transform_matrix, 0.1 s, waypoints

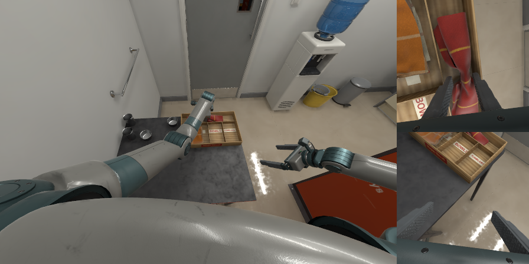R 439 -338 981, 38 39 -84, 71 -70 0, 126. L 754 34 852, 27 5 -96, 95 17 27, 44. Base. Head 7 57. Camera 125 5 1625, 53 7 -84, 12 -99 0
right matrix: 0.591 0.709 0.384 0.439 0.593 -0.705 0.389 -0.338 0.546 -0.002 -0.838 0.981; gripper: 0.126
left matrix: -0.172 0.947 0.269 0.754 0.985 0.166 0.048 0.034 0.001 0.274 -0.962 0.852; gripper: 0.044
base: 0.000 0.000 0.000
head: 0.120 0.999

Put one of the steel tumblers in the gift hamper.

right matrix: 0.599 0.704 0.381 0.439 0.591 -0.710 0.384 -0.338 0.541 -0.005 -0.841 0.981
left matrix: -0.172 0.946 0.273 0.744 0.985 0.166 0.047 0.033 -0.001 0.277 -0.961 0.889; gripper: 0.054
head: 0.109 0.995
